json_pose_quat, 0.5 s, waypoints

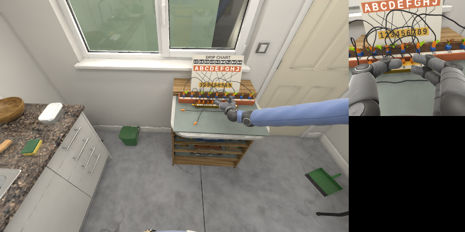R 994 -348 970, 93 -3 -38, -8 -99 -13, 21, tips 0 -22 158, 15 21 160, -15 21 160. Base. Camera 138 -7 1712, 68 2 -73, 2 -100 0
{"arm": {"position": [0.994, -0.348, 0.970], "rotation": [0.032, -0.827, 0.071, -0.556], "gripper": 0.021, "thumb": [0.000, -0.022, 0.158], "index": [0.015, 0.021, 0.160], "middle": [-0.015, 0.021, 0.160]}, "base": [0.000, 0.000, 0.000]}

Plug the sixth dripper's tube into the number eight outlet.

{"arm": {"position": [0.929, -0.242, 0.966], "rotation": [0.099, -0.943, 0.154, -0.278], "thumb": [0.000, -0.023, 0.159], "index": [0.015, 0.022, 0.160]}}
